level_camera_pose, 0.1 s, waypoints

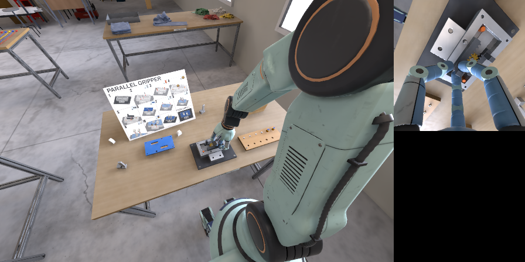R 111 583 340, -13 99 -2, -40 -3 92, 11, tips 0 -20 146, 11 0 146, -9 -1 145. Base. Camera 658, 0 81 58, 100 0 0
R528646335487599498460497592011t500500500i500500500m500500500 B500500500

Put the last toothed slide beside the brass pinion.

R528648335487599499459495591010i480497490m519499490
